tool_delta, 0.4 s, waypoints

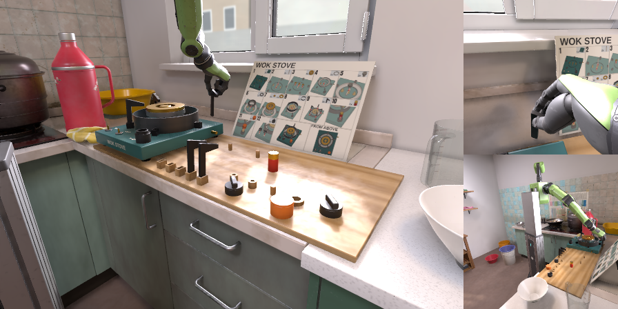R -69 133 1002, -23 86 45, 92 5 39, 3, tips 16 37 124, 24 55 125, 6 55 126, -10 43 56. Base. Camera 1097, -1 35 94, 100 2 0

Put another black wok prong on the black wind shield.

R511486509475506523497t502515495i498493497m500493496r500499500 B500500500
